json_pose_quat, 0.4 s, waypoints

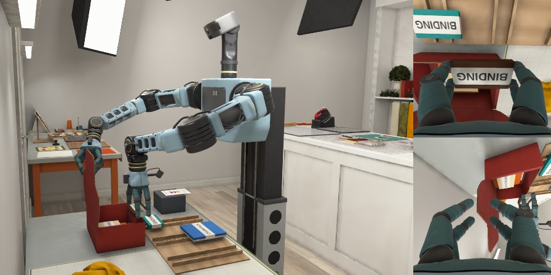R 545 -238 214, 27 69 -67, -93 36 0, 27, tips 19 -22 132, 19 22 131, -19 22 131, -19 -22 131. L 418 37 122, -1 1 -100, 0 100 1, 102, tips 19 59 133, 19 -59 133, -19 -59 133, -19 59 133. Base. Camera 759 1309 552, -42 -90 -14, -91 42 1
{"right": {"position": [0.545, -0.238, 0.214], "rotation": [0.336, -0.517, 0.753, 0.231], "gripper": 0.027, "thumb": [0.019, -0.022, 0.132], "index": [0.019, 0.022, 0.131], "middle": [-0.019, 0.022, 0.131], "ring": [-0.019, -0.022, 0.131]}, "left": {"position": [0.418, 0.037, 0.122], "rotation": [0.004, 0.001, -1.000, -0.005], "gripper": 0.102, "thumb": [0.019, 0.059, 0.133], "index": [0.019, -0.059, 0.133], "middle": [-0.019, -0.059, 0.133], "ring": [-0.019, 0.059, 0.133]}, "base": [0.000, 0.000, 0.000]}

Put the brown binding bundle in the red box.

{"right": {"position": [0.544, -0.238, 0.214], "gripper": 0.028, "index": [0.019, 0.022, 0.132], "ring": [-0.019, -0.023, 0.131]}, "left": {"position": [0.489, -0.037, 0.118], "rotation": [-0.001, -0.018, -1.000, 0.000], "gripper": 0.088, "thumb": [0.019, 0.054, 0.134], "index": [0.019, -0.046, 0.135], "middle": [-0.019, -0.047, 0.136], "ring": [-0.019, 0.045, 0.135]}}
